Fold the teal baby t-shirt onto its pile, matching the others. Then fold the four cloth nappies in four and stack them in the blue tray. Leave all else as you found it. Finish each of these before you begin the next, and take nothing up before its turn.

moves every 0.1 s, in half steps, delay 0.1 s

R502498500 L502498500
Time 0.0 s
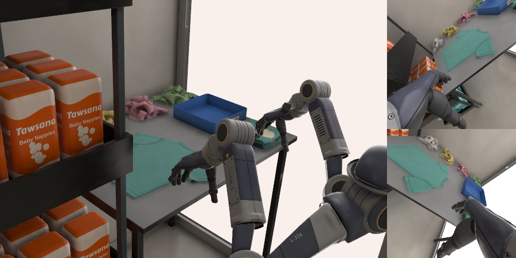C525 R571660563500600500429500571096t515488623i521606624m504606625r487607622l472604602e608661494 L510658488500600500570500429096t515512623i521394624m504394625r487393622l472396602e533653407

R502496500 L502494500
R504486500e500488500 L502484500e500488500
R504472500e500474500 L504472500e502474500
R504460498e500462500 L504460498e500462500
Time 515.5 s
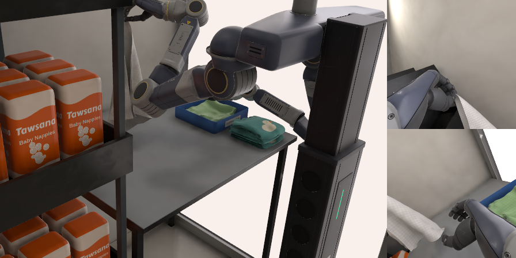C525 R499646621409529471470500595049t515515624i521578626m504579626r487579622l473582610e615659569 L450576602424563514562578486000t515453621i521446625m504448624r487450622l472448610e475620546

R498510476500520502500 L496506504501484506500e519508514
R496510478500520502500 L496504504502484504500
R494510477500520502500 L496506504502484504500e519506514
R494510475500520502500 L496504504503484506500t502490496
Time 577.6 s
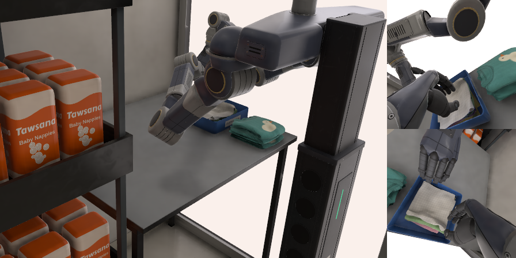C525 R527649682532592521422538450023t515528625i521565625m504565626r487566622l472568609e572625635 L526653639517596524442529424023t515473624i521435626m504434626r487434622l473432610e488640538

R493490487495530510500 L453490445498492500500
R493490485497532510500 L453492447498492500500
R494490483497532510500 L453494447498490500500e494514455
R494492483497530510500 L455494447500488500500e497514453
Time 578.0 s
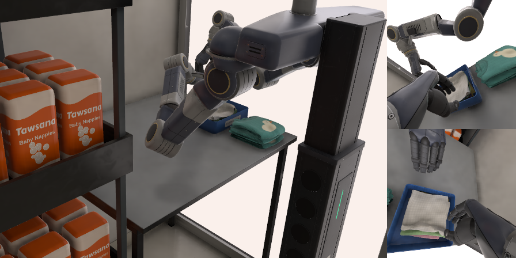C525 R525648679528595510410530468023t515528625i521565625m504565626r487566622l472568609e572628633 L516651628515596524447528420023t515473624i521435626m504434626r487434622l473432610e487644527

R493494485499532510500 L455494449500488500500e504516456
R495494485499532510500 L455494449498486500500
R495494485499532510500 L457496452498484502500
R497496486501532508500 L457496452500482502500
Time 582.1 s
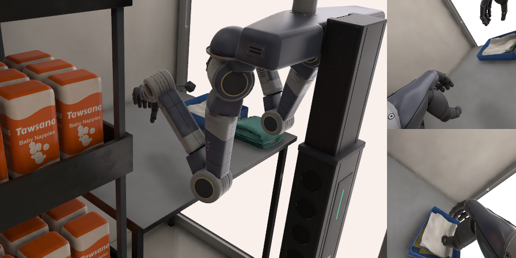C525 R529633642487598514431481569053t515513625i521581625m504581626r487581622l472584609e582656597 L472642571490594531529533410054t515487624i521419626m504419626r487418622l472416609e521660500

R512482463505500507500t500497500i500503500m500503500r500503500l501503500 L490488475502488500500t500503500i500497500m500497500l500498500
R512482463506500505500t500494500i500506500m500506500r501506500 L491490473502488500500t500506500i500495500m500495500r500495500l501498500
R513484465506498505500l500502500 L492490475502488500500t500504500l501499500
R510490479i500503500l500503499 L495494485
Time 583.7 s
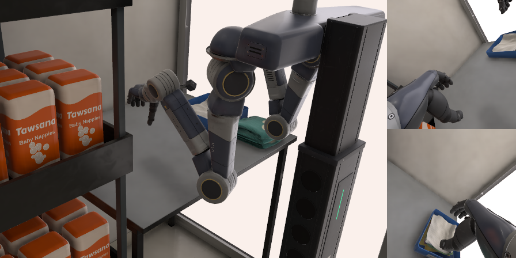C525 R532628632481596520432473568070t515504625i521589626m504589626r488590622l473588610e585657593 L469639564486594532540535415069t515496624i521411626m504411626r487411622l473411609e524661500

done
